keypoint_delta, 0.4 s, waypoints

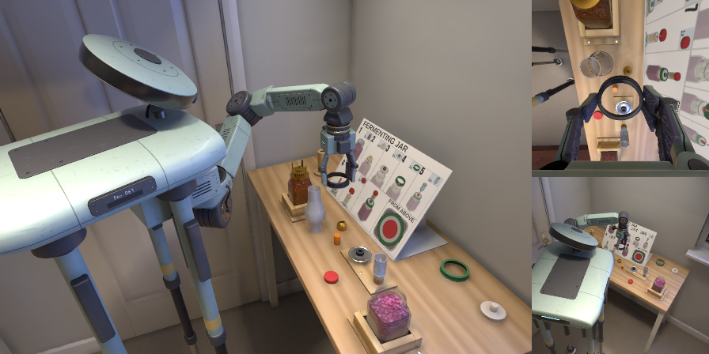R 161 560 904, 0 100 0, 97 0 26, 70. Base. Camera 772, -5 51 86, 100 9 0

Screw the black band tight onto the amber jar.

R409490635528500469472500532 B500500500
